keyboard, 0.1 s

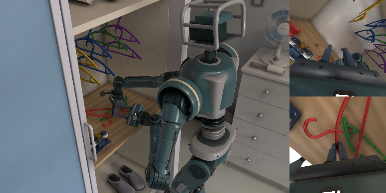R -195 1033 1371, -18 98 -8, -42 -1 91, 10. L -138 854 1165, -86 1 50, 37 -67 65, 36. Base. Camera 1084, -1 55 83, 100 1 0

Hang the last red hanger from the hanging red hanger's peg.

R> a1 r2 k1 e1 x10 L> f2 w2 e1
